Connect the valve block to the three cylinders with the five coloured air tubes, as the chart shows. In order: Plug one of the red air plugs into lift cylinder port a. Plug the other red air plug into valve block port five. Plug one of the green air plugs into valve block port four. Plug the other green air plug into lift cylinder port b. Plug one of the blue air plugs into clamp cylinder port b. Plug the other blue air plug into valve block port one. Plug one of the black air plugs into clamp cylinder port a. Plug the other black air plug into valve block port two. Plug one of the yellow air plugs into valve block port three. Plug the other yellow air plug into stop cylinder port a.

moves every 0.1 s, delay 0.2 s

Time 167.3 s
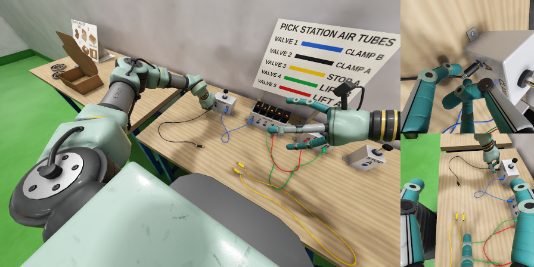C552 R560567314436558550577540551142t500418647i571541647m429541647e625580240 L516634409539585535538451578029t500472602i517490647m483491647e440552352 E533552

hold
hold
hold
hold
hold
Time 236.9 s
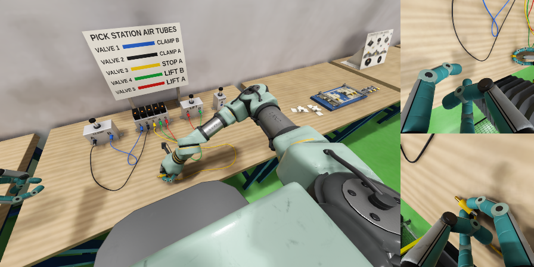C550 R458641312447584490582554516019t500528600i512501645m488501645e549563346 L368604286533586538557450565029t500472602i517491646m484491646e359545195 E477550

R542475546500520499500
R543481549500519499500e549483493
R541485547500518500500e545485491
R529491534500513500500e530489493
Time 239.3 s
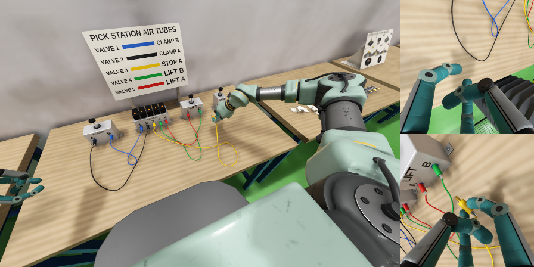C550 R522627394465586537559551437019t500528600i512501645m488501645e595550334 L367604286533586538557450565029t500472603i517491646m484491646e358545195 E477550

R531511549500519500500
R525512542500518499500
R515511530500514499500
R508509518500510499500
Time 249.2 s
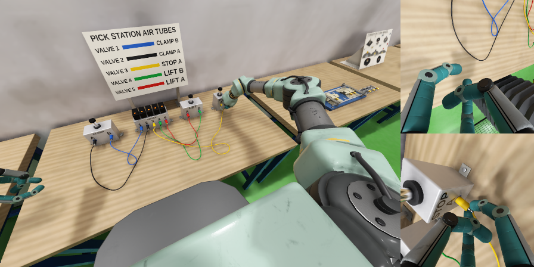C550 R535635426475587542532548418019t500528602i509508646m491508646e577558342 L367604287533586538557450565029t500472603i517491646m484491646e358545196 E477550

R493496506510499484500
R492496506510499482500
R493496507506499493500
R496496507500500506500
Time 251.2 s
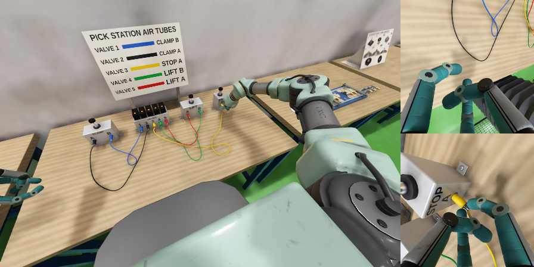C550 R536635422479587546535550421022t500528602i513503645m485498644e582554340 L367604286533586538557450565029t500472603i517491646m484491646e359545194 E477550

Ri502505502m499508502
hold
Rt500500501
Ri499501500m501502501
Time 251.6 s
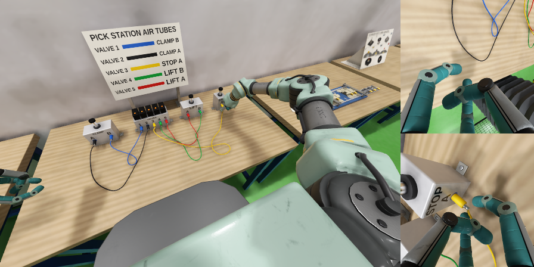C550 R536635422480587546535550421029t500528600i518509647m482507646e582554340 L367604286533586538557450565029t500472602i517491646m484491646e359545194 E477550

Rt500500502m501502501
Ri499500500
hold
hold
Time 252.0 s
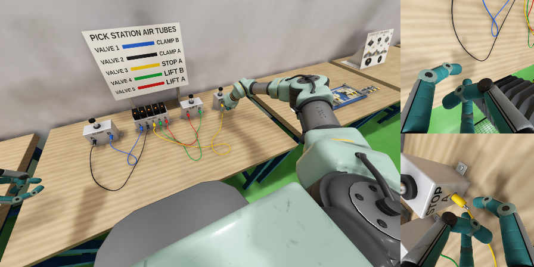C550 R536635422480587546535550421028t500528602i517509647m483508646e582554340 L367604286533586538557450565029t500472603i517491646m484491646e359545194 E477550

R503493493500499500500t500470536i502502500m498504500 Lt500530535i502498500m497498500
R506486487500497500500t500447543i510506500m490509500e512489496 Lt500554542i510494500m490494500
R511475476500495500500t500443536i517510500m480515499e527480488 Lt500557535i517490500m483490500
R514468467500493500500t500450514i522513500m473518498e536475483 Lt500549514i522487500m478487500
R517463461500491500500t500462504i524514500m475514500 Lt500538505i524486500m476486500
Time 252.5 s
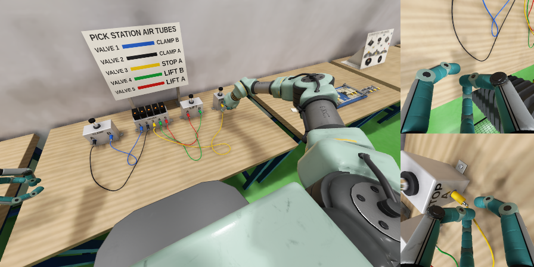C550 R538631419479587545537550422032t500484643i524514647m475515646e586551338 L367603286533586538557450565032t500516642i524486646m476486646e359545194 E477550

R518462458500490500500t500471501i520511500m482509500 Lt500529502i519489500m481489500
R519463458500489500500t500483500m491504501
R518464457500488500500
R519465457499488500500
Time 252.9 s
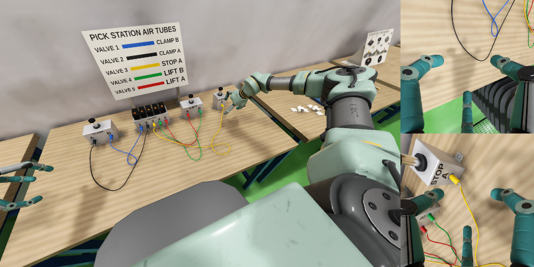C550 R543619406474586543545550426097t500444647i548528647m450529646e601543330 L367603286533586538557450565095t500556647i548472647m452472647e358545194 E477550

R518467458499487500500
R516471463499487500500
R512477471500488500500
R507486482500492500500
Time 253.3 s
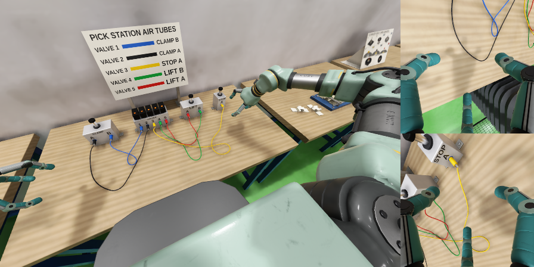C550 R549608392468586539555550434100t500442647i550529647m449529647e614541318 L367603286533586538557450565099t500558647i550471647m451472647e358545195 E477550

hold
R501498497
hold
hold
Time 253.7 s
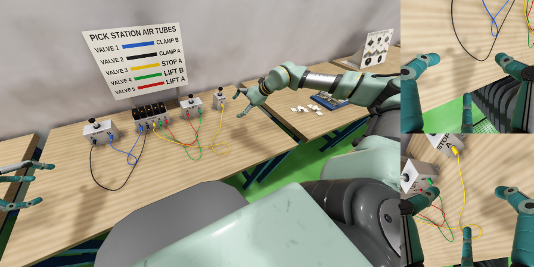C550 R551605388465586536560550438100t500442647i550529647m449529647e617542315 L367603287533586538557450565099t500558647i550471647m451472647e358545195 E477550

hold
hold
hold
L500498498
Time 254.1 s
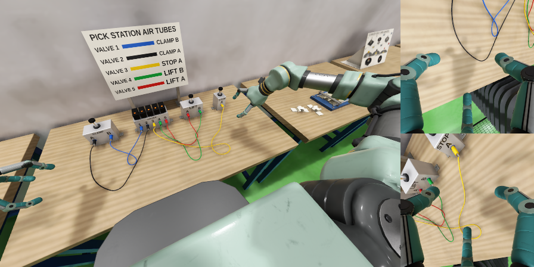C550 R551605388466587536560550438100t500442647i550529647m449529647e618541314 L367603287533586538557450565099t500558647i550471647m451472647e358545195 E477550

hold
hold
hold
hold
hold
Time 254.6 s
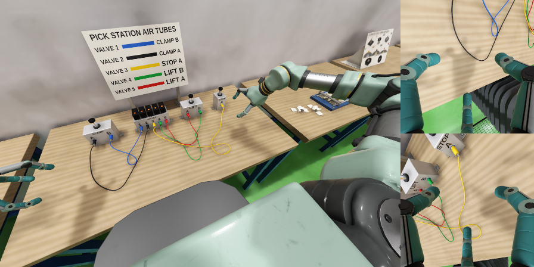C550 R551605388466587536560550437100t500442647i550529647m449529647e618541314 L367603286533586538557450565099t500558647i550471647m451472647e358545194 E477550

hold
hold
hold
hold
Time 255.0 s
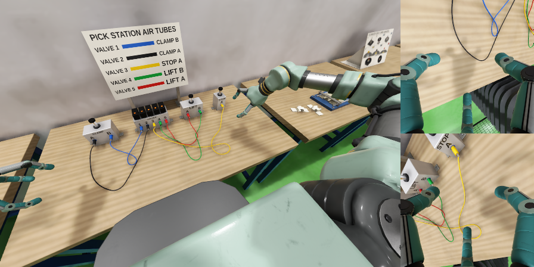C550 R551605388466587536560550437100t500442647i550529647m449529647e618541314 L367603286533586538557450565099t500558647i550471647m451472647e358545194 E477550

hold
hold
hold
hold
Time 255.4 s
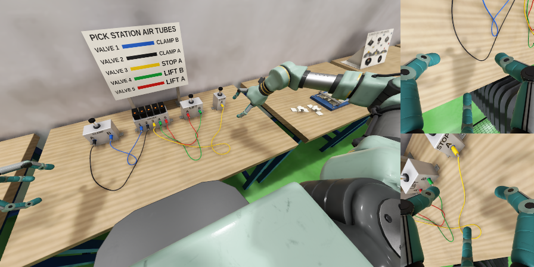C550 R551605388466587536560550437100t500442647i550529647m449529647e618541314 L367603286533586538557450565099t500558647i550471647m451472647e358545194 E477550

done
